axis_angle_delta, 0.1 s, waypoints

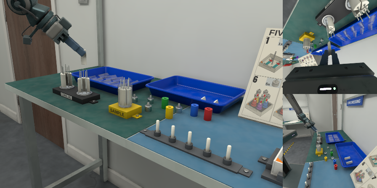R 504 123 176, 70 -17 -70, 31 95 8, 11. Base. Camera 210 -678 304, 53 79 -31, 83 -56 2

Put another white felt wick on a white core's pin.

position: -1.2 0.8 -1.0; rotation: -0.99 0.09 0.12 1.9; gripper: 1.0
base: -0.1 0.0 0.0
